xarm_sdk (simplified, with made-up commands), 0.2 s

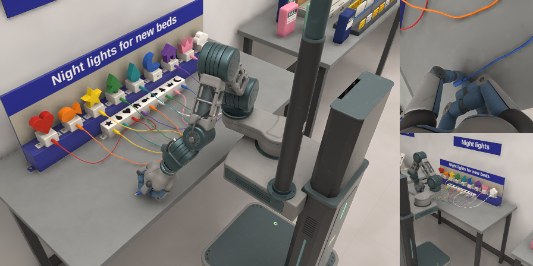R 311 402 14, 46 26 -85, -88 5 -47, 3, tips 0 -23 156, -16 0 128, 0 -1 145, 22 0 96. Base. Camera -391 924 1056, 49 -56 -67, -75 -66 0
arm.set_servo_cartesian([311.2, 401.8, 13.9, -151.3, 14.5, -85.3])
arm.set_gripper_position(16)
arm.move_thumb(0.0, -22.6, 156.2)
arm.move_index(-15.9, 0.0, 127.8)
arm.move_middle(0.0, -0.6, 145.1)
arm.move_ring(22.4, 0.0, 96.3)
base.move(0.0, 0.0, 0.0)

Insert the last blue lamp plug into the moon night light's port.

arm.set_servo_cartesian([321.5, 386.7, 42.6, -152.7, 14.6, -90.1])
arm.set_gripper_position(2)
arm.move_thumb(0.0, -9.8, 149.7)
arm.move_index(-17.2, 0.0, 127.1)
arm.move_middle(0.0, -12.7, 135.0)
arm.move_ring(23.4, 0.0, 98.7)
base.move(0.1, 0.0, 0.0)
